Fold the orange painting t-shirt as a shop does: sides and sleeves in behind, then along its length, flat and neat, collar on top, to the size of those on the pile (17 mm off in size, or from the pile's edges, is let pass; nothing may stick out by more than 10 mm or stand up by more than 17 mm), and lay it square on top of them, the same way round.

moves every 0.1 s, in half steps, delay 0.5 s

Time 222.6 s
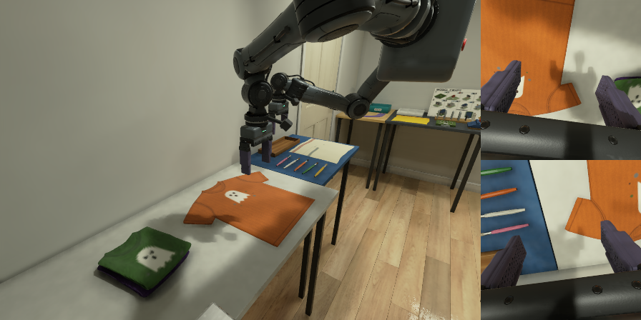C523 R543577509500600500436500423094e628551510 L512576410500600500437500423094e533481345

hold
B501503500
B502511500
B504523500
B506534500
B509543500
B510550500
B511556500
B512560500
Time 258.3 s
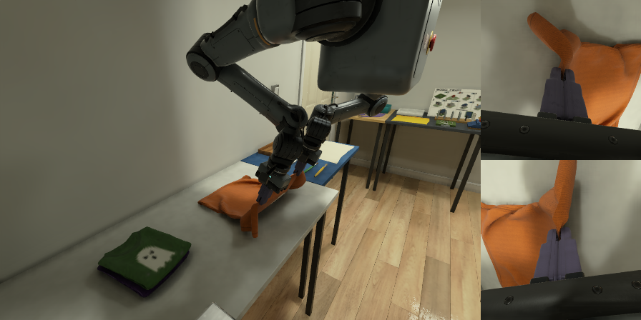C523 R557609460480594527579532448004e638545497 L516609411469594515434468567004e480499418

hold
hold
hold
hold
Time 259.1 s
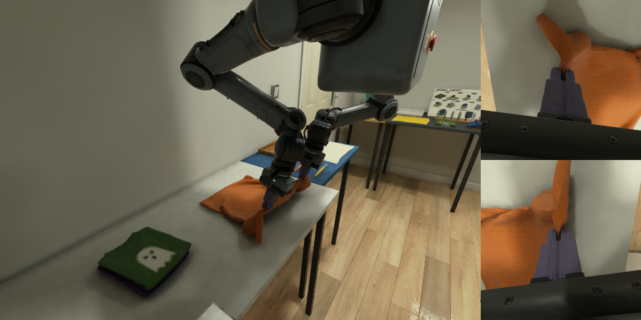C523 R561612457486596524581525447004e643548488 L520612408474596509432475569004e477504414

hold
hold
hold
hold
hold
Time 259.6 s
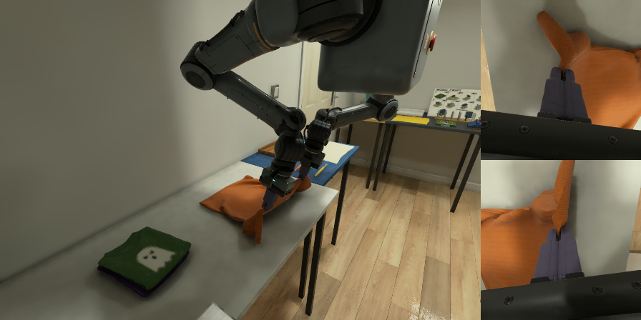C523 R561612458486596524581525447004e643548488 L520611408474596509432475569004e477504414

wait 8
R500502500 L500502500
R503508497500500497500 L503508497
R506512495 L507512493497500500500
R509516492500502497500 L509516492497498500500
R510518494500502497500 L509518492497498500500
R510520491497502497500 L510520491496498498500
R510522491497502497500 L510522491
R512526489499502496500 L510524491499498499500e499528484
R515528490500504497500 L512526489497496497500e496538471
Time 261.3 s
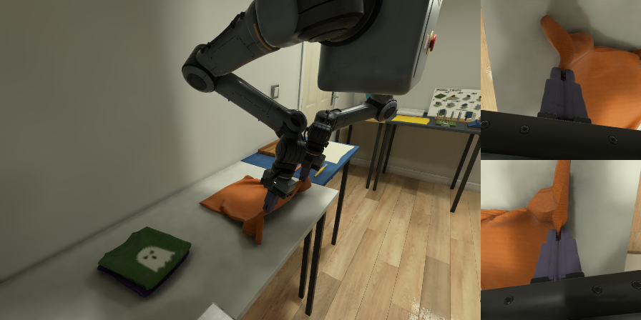C523 R562613457487596524581524447004e643548488 L521613407474596508432476569004e478505414

R513530488499504496500 L512530489e499538474
R512530492 L513530491497498497500e500538473
R513530488496500498500 L512530489e491538463
R509528492493500501500 L509530492502500496500e486534454
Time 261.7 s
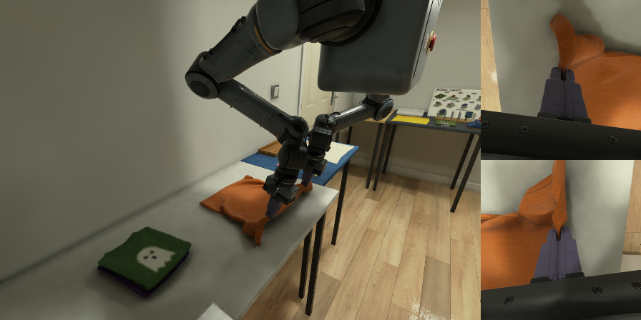C523 R564618455490597524581522445004e640548490 L523618405474596505430478568004e479510413

R507528493493500501500 L510528494503500495500e484526458
R509526492494500500500 L509526492502500493500e485520465
R509524495496500501500 L506522495503502495500e487514471
R507522493496500501500 L506518495502500496500e490512474
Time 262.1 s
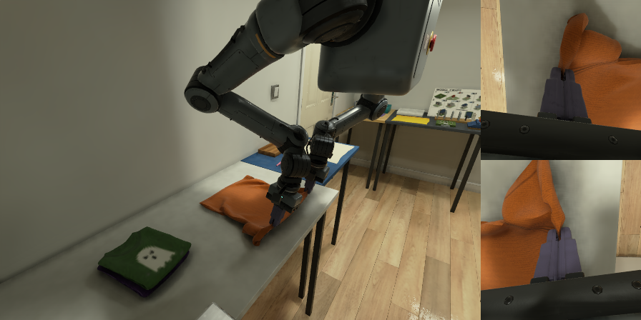C523 R567625452493597523580520443004e636548493 L526625403476597503428480567004e479518407

R504518496496500501500 L504518496502500496500e493512474
R506516495e485494513 L504516496e493510477
R504508499497500500500e490494509 L503508497e496506487
Re497498503 L500502500
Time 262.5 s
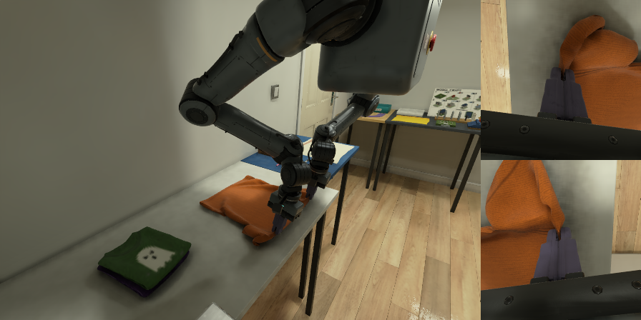C523 R569631451492598519580518442004e631546499 L528631401480598504428482567004e476524398

hold
hold
hold
hold
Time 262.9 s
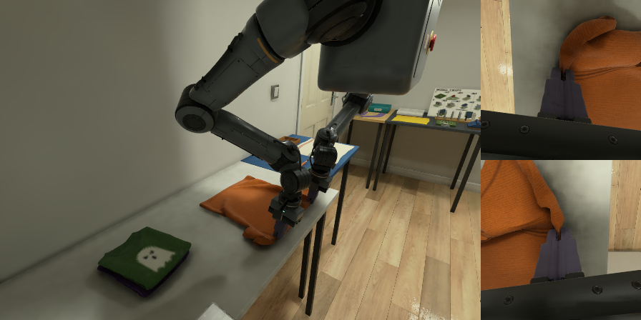C523 R570635450491598517580517442004e627544503 L529635400482598506428483567004e475527393

hold
R500502500
R500502500500500500510 L501500499500500497511
R501500499497500497500 L501500499499500496500e490500485
R501500499495500497518 L501500499497500494519e488502478
R504500496495500497500 L504500496497500494500e488502478
R501500499495500497525 L501500499497500494525e488502478
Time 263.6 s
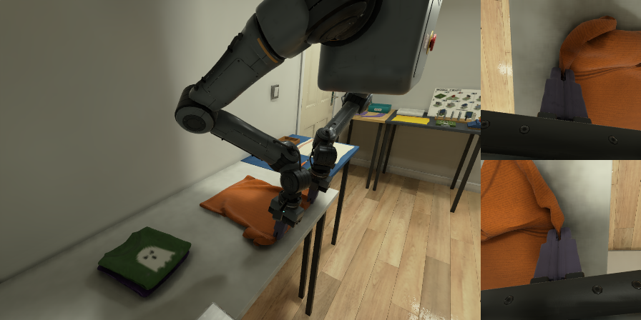C523 R570635450491598516580517442004e626543503 L529635400482598506428483567004e475528392

R503500497495500497500 L501500499497500494500e490502477
R501500499497500497511 L503500497499500496511e491502478
R501500499497500497500e514506485 L503500497499500496500e491502478
R503500497495500497511e516508485 L501500499497500494511e491502478
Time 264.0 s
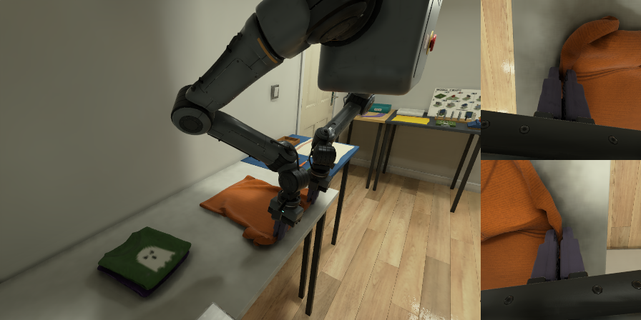C523 R570635450492599514580514442015e628544502 L529635400485599505427486567015e473528390

R503498497495500497500 L501500499497500494500e491502478
R500498500496500498500 L501500501499500496500e494502481
L501500499e496502490
Le499500499
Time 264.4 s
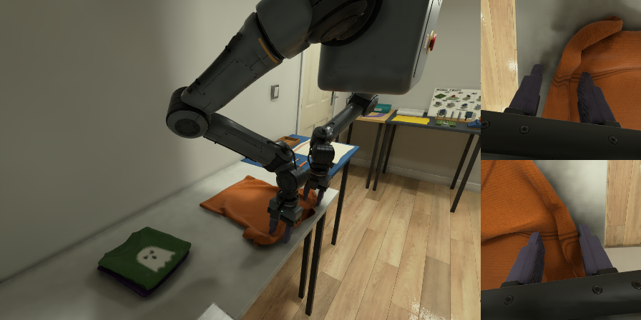C523 R570635450495599511580510441044e630545500 L530635399489599503427489567044e471528385

hold
hold
hold
hold
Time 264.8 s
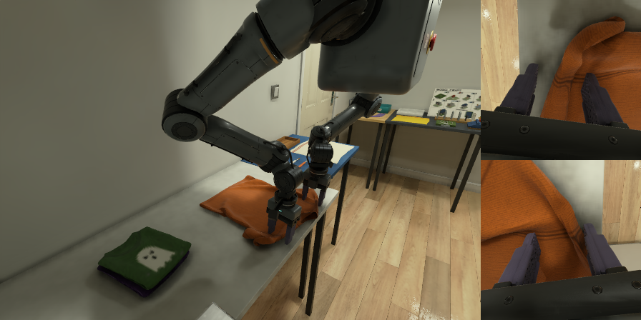C523 R571635449496600507580507441056e633546497 L530635399492600502426493567055e469529381

hold
hold
R503476500497504500500 L499474499501494499500e489502470
R503452500496510501500 L497450497502490496500e480496454
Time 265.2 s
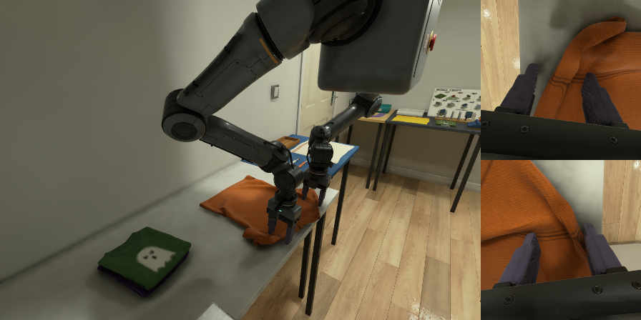C523 R571635449497600507580507441056e633546497 L530635399492600502426493567055e469529380

R503450503496514501500 L495452494503488495500
R503458506496514501500 L495460497503486495500
R504470507497516500500 L496468496500482497500
R505478509499520499500 L496476493500480500500
R505482506500520500500e484508501 L495480494500480500500
R500482503500518500500e449488557 L493482493500480500500
